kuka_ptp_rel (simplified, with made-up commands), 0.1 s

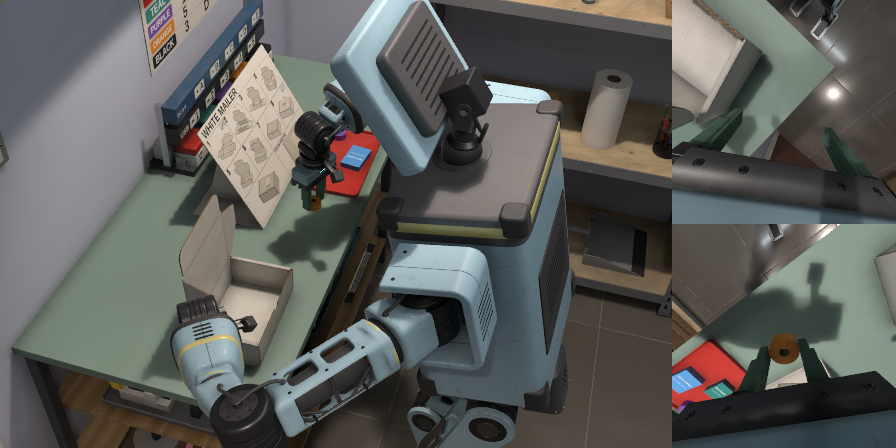R joints 101 53 -106 111 -101 74 -102, 432 -264 115, 4 -2 -100, 30 96 -1, 40. L joints 89 59 -94 109 -99 69 -99, 428 270 97, 3 -16 -99, -50 86 -15, 110. Torso joints 491. Base. Camera -147 1141 1447, 26 -69 -68, -94 -35 1

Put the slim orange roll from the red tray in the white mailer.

R: PTP_REL {A1 -0.21, A2 -3.75, A3 0.62, A4 -0.58, A5 0.28, A6 0.38, A7 -1.56}
R: GRIP(33.8)
